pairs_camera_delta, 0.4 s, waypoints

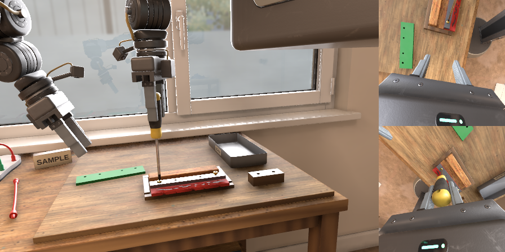R -72 -27 597, 5 97 23, 24 -23 94, 33. L -229 42 586, 52 81 29, 20 21 -96, 56. Camera 1048, -5 -97 -23

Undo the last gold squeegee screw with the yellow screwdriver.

R: position x=+0 y=+5 z=+3 rotation rx=-1.1 ry=-18.8 rz=-4.3 grip=-32 | L: position x=+0 y=+0 z=+0
